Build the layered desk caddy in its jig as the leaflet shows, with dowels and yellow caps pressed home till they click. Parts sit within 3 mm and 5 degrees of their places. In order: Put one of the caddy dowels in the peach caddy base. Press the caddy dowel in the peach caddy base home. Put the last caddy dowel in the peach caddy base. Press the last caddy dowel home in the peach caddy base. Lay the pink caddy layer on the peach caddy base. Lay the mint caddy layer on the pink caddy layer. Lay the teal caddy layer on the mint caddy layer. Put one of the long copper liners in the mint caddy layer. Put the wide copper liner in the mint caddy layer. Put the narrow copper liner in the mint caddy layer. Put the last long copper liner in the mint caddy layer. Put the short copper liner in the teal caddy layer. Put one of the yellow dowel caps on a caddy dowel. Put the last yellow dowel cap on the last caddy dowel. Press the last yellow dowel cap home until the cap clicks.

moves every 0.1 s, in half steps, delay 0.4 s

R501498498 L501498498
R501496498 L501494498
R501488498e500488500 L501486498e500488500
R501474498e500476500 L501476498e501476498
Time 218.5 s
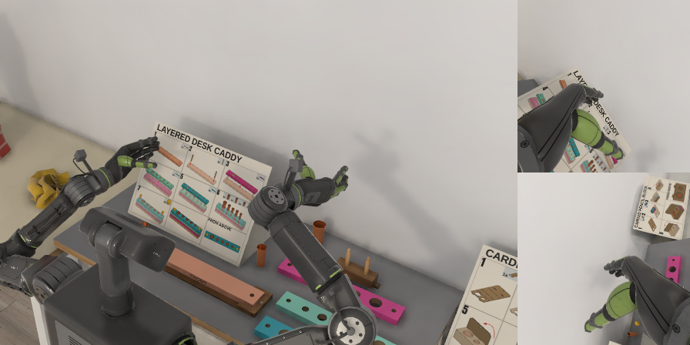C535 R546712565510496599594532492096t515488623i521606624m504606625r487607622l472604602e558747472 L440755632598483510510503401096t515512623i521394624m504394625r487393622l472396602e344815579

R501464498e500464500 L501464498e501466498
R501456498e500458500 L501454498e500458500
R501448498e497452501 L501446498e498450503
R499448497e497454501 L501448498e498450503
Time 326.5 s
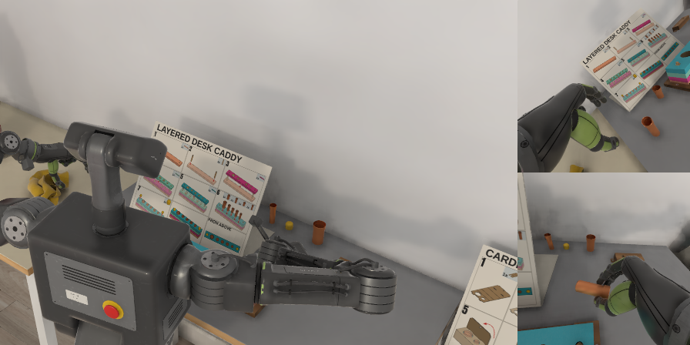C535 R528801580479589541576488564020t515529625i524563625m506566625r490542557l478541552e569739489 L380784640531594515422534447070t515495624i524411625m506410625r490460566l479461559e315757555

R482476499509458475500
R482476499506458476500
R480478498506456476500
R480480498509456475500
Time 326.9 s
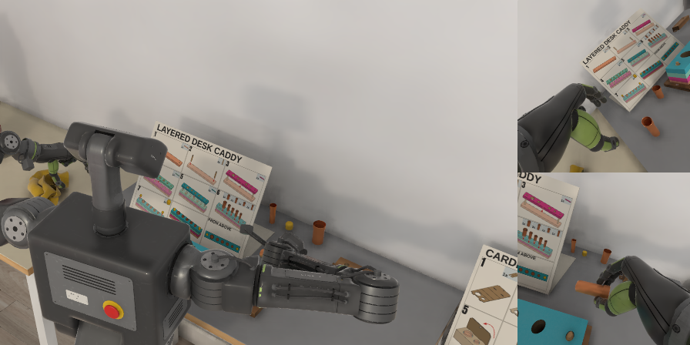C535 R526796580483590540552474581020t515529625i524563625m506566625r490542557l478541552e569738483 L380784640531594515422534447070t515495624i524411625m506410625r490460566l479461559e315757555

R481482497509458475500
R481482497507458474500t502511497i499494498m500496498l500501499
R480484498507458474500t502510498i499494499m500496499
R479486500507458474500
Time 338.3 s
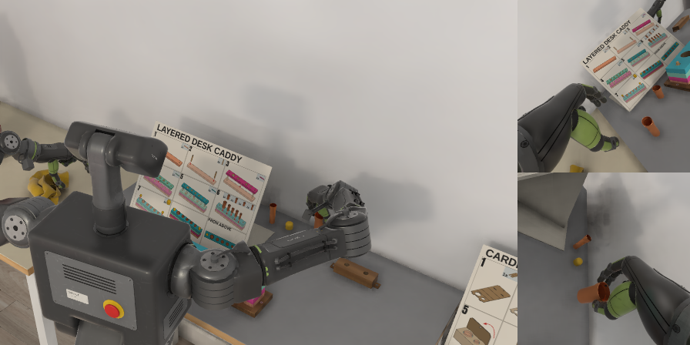C535 R558798630517595527450485585032t515522624i524568626m506570625r490541557l478541552e561729526 L380784640531594515422534447070t515495624i524411625m506410625r490460566l479461559e315757555

R439486416498492499500e520510431
R439490416498492499500e517516432
R437490419498492499500e510510444
R432490421498490499500
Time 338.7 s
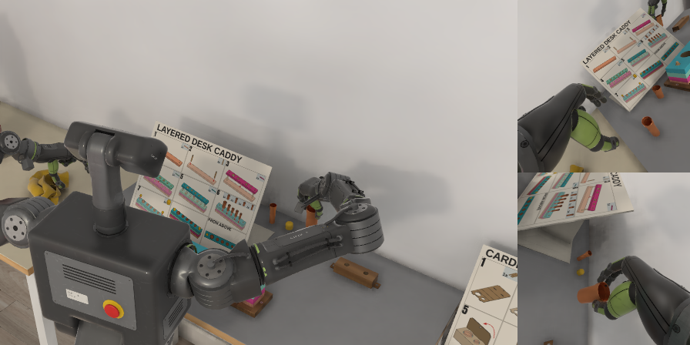C535 R548787617516595527446486583032t515522624i524568626m506570625r490542557l478541551e565721512 L380784640532594515422534447070t515495624i524411625m506410625r490460566l479461559e315757555

R423492428497490498500e506512460
R419492437497490498500
R412494449497490501500
R406494464497490501500
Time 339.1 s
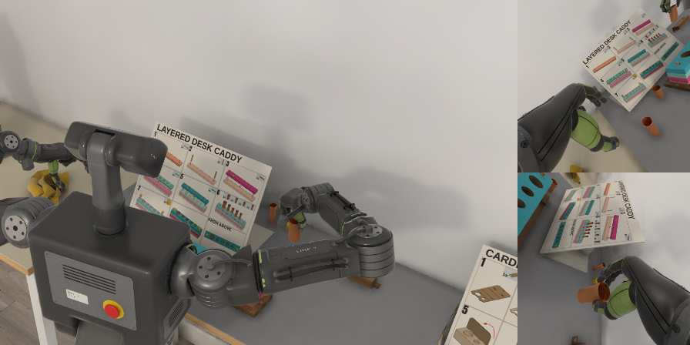C535 R534785599516595527441487579032t515522624i524568626m506570625r489542556l478541551e568724498 L380784640531594515422534447070t515495624i524411625m506410625r490460566l479461559e315757555

R401496480498490499500
R398496494498490499500
R398496507498490499500
R400498520498492499500e468482608
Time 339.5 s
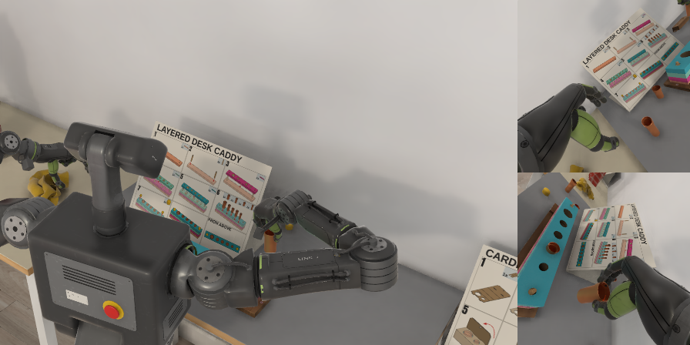C535 R513784586514595527434489574032t515522624i524568626m506570625r489542556l478541551e568724498 L380784640531594515422534447070t515495624i524411625m506410625r490460566l479461559e315757555

R404498529498492499500e454480612
R407496535498492499500e448488606
R409498536500492500500e441494598
R411498533500494500500e440496588
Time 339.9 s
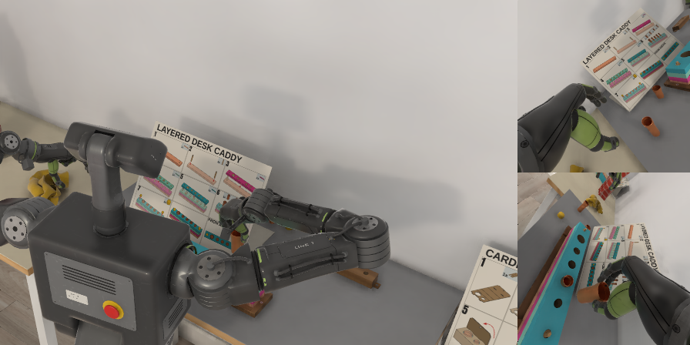C535 R490783588514595526429491570032t515522624i524568626m506570625r489542556l478541551e563721518 L380784640531594515422534447070t515495624i524411625m506410625r490460566l479461559e315757555

R422502530500494500500e440498574
R433504527
R445508520500494500500
R457512515500494500500
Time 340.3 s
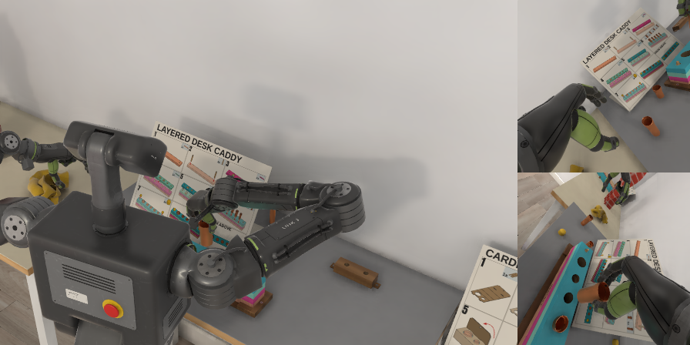C535 R472784595514596526425493566032t515522624i524568626m506570625r489542556l478541551e550719540 L380784641531594515422534447070t515495624i524411625m506410625r490460566l479461559e315757555

R477514508
R492514502502498501500
R499510497
hold
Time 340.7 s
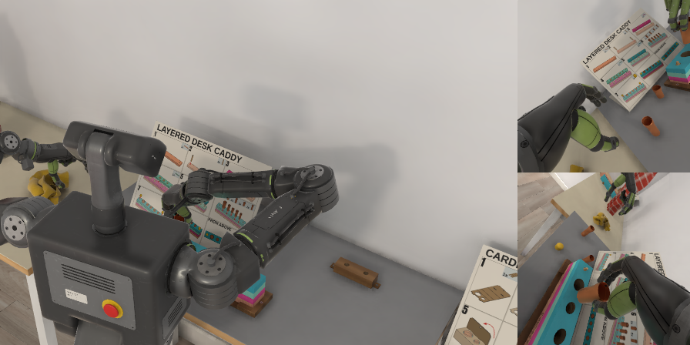C535 R458785601513596525423494563032t515522624i524568626m506570625r489542556l478541551e540720551 L380784641531594515422534447070t515495624i524411625m506410625r490460566l479461559e314757555

hold
hold
R498498503500500504500
R496500507501500507500
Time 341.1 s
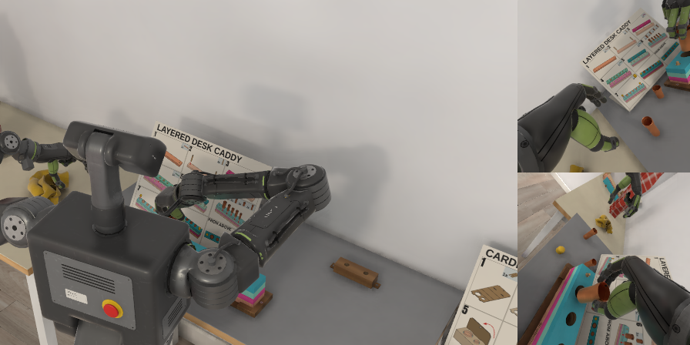C535 R455788602512596526422493562032t515522624i524568626m506570625r489542556l478541551e539722552 L380784640531594515422534447070t515495624i524411625m506410625r490460566l479461559e314757555

R497504505501500507500
R499506502502500505500
R500506500
R499508497
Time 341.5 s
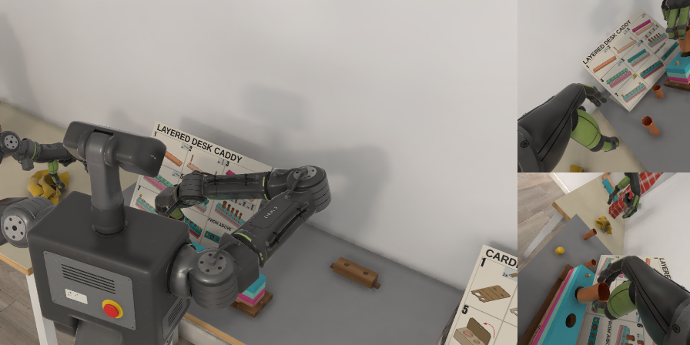C535 R455789603509596526422491562032t515522624i524568626m506570625r489542556l478541551e539723552 L380784641531594515422534447070t515495624i524411625m506410625r490460566l479461559e314757555

R499508497
R501508498
R502508497t502512497m500495499r500501500
R502508497
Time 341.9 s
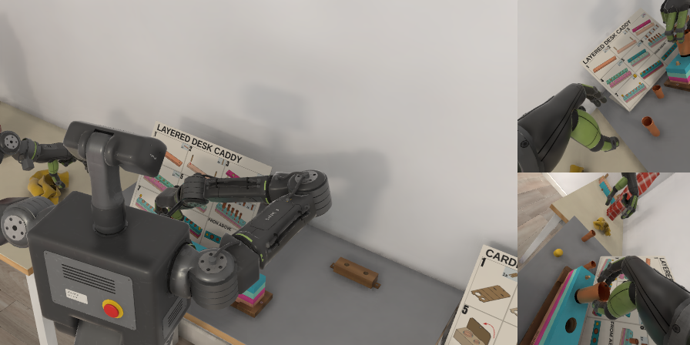C535 R454791604507596526422489562032t515522624i524568626m506570625r489542556l478541551e540726552 L380784641531594515422534447070t515495624i524411625m506410625r490460566l479461559e314757555

hold
hold
hold
R499506497
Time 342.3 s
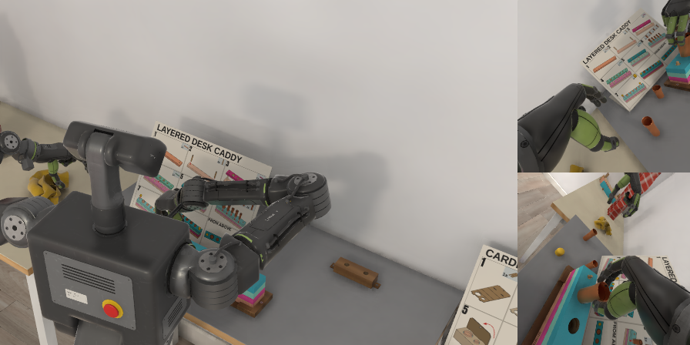C535 R454793604508596526422489562032t516522624i524568626m506570625r490543556l478541551e540728552 L380784640531594515422534447070t515495624i524411625m506410625r490460566l479461559e314757555

R500514496
R500522496
R502526497e498516503
R500530496
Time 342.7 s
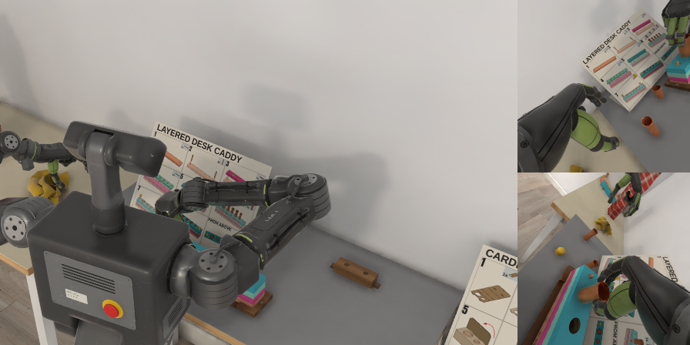C535 R454794604508596526422489562032t516522624i524568626m506570625r490543556l478541551e540729553 L380784640531594515422534447070t515495624i524411625m506410625r490460566l479461559e314757555

R499526497
R501520498
R502514497
R500506496
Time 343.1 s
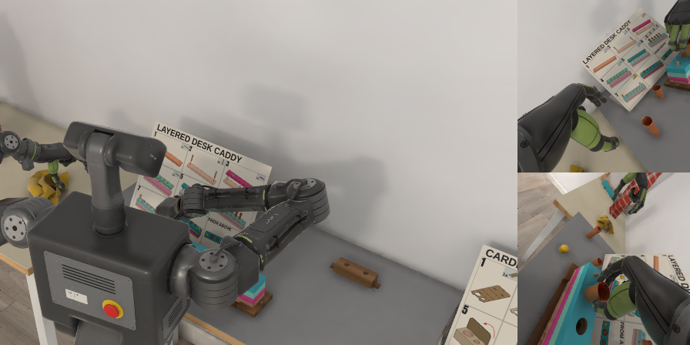C535 R454800604508596526422489562032t516522624i524568626m506570625r490543556l478541551e539733553 L380784641531594515422534447070t515495624i524411625m506410625r490460566l479461559e314757555

hold
hold
hold
Rt500506499i499496499m500497499
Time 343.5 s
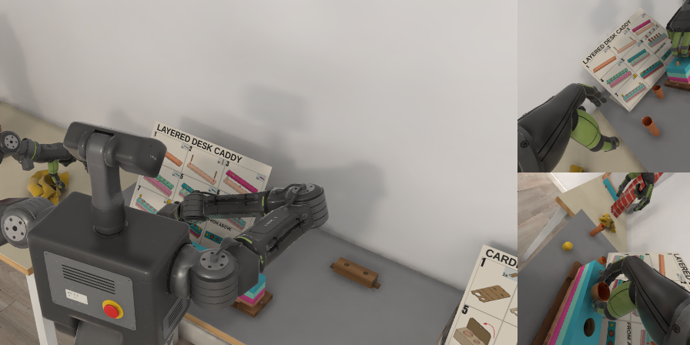C535 R454803604508596527422489562032t516522624i524568626m506570625r490543556l478541551e539736553 L380784640531594515422534447070t515495624i524411625m506410625r490460566l479461559e314757555

Rt500501500i500501500m500499500
Rt500498500i500502500m500502500
Rt500496500i500504500m500504500
Rt500489500i500513500m500511500r500499502l500499502
R504496497t501485500i500514500m500512500r500498504l500499504
R504484497t501484500i500510500r500499503l500499503
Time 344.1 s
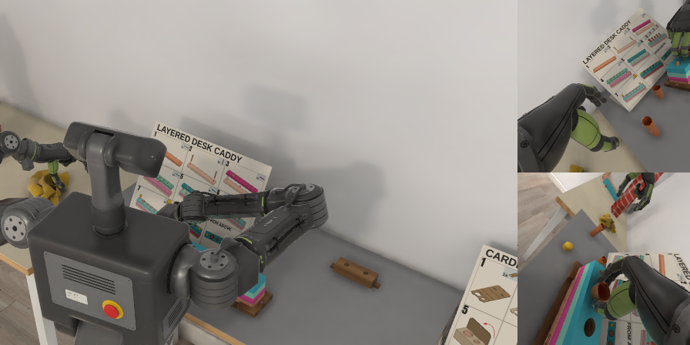C535 R454803604508596526422489562033t515521624i524569626m506570625r490543556l478541551e539736554 L380784640531594515422534447070t515495624i524411625m506410625r490460566l479461559e314757555

R506468497t501488500m500503500r500499506l501498503
R522458489t500501501i499500500l501499503
R541458479t499506501r500499505l501499503
R568466469t499506500r500500502e553466445
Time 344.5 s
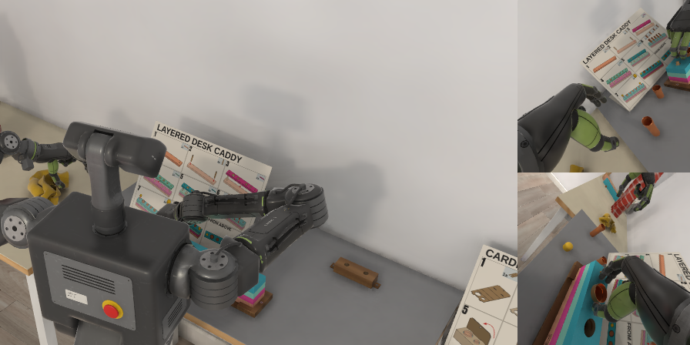C535 R454803603508596526422490562057t515510624i524582626m506582626r490541559l478540554e539735553 L380784641531594515422534447070t515495624i524411625m506410625r490460566l479461559e314757555

R586480461502502501500r500500502l500500502e563472428
R593490456
R596496455502500501500
R595498457
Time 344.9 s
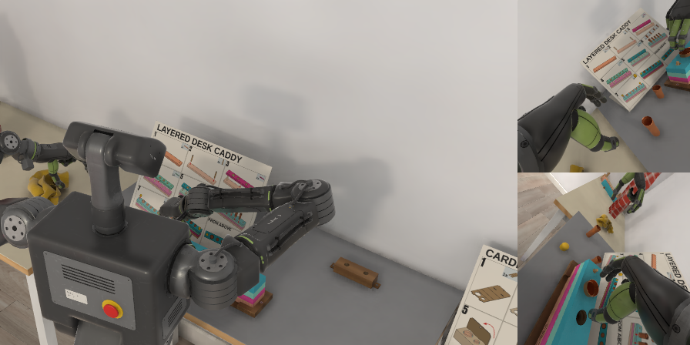C535 R463794600508596527422489562059t515509625i523583626m506583626r490540565l479539558e547728546 L380784641532594515422534447070t515495624i524411625m506410625r490460566l479461559e314757555

R596498459
R597498465500500500500
R600500476502502501500e528500401
R603502488502502501500e521518409
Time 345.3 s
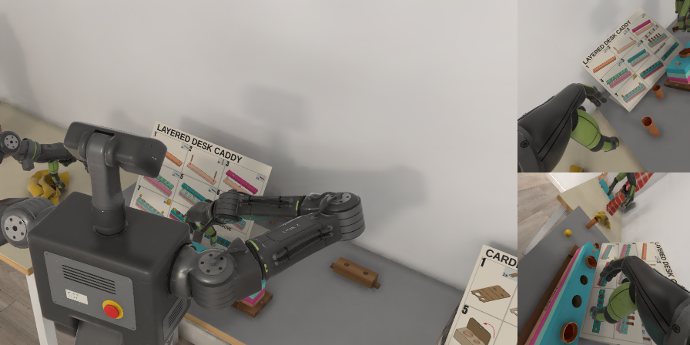C535 R484793591507596528423487562059t515510624i523583626m506583626r490540566l478539559e561726524 L380784640531594515422534447070t515495624i524411625m506410625r490460566l479461559e315757555

R604504503e515530428
R601504520503500499500e507526454
R596504533
R587504549502500501500
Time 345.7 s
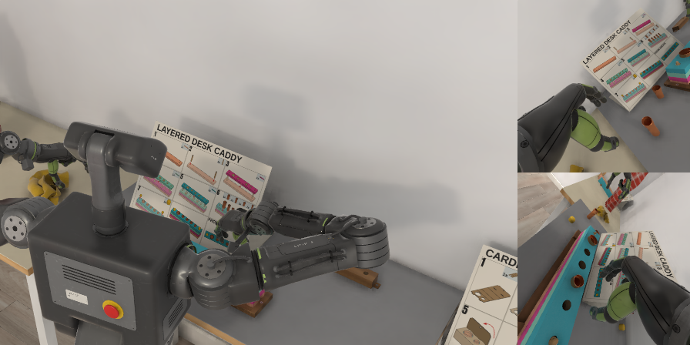C535 R505793586506595529424486563059t515510624i523583626m506583626r490540566l478539559e568726502 L380784640532594515422534447070t515495624i524411625m506410625r490460566l479461559e315757555

R580502563
R572506572503500499500
R565506577
R555506583504500500500e487516568
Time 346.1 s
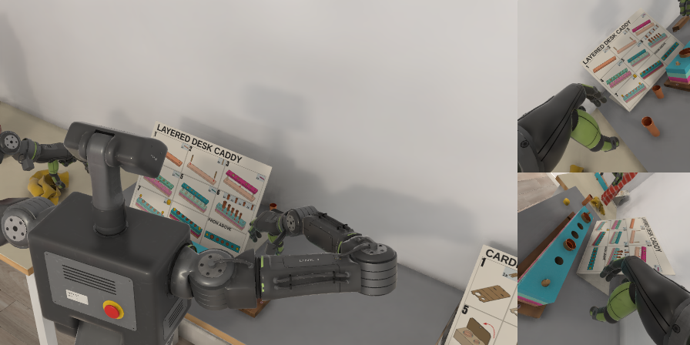C535 R527794593506595531424484563059t515510624i523583626m506583626r490540566l478539559e569731497 L380784640531594515422534447070t515495624i524411625m506410625r490460566l479461559e315757555

R545506589
R529508596
R510510597503502499500
R488510596
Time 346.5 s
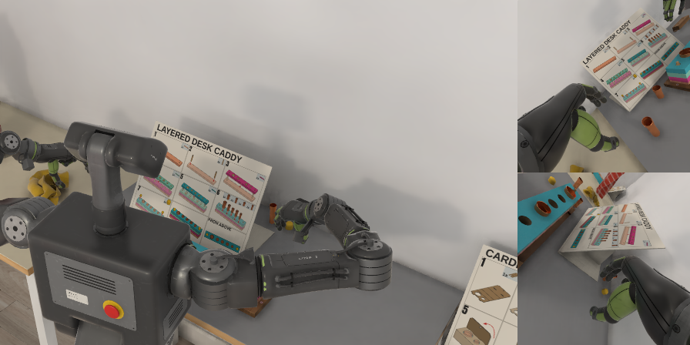C535 R541796610506595532424483563059t515510624i523583626m506583626r490540566l478539559e567735510 L380784640531594515422534447070t515495624i524411625m506410625r490460566l479461559e314757555

R469510593503500499500e445516595
R452510583
R441510573
R441508557
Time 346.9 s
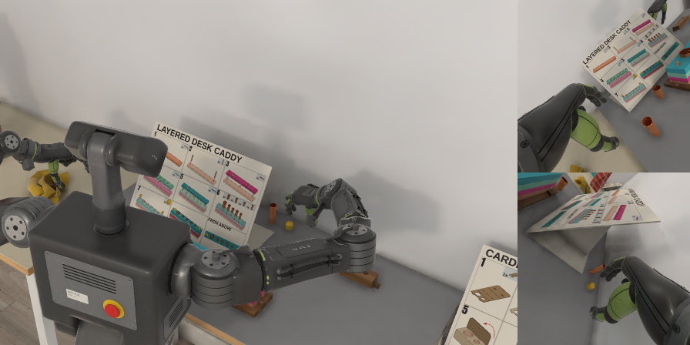C535 R545798629505594533424482563059t515510624i523583626m506583626r490540566l478539559e559741530 L380784641531594515422534447070t515495624i524411625m506410625r490460566l479461559e315757555

R448504540
R463502525
R475502516
R489500508
